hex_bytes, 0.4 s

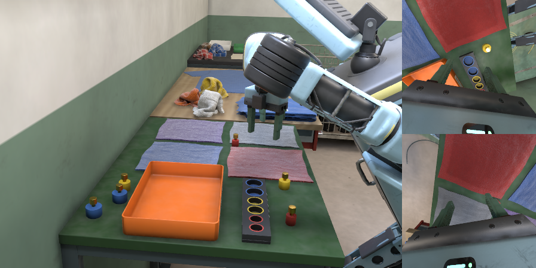R 257 404 1332, 1 100 -5, -90 -2 -44, 72. L 184 365 1060, 2 100 4, 75 1 -66, 72. Base. Camera 530, 1 33 94, 100 -2 0

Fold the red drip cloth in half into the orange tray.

7D88498167D0813AFC6A590D8128F981D8224BA6A6800800800
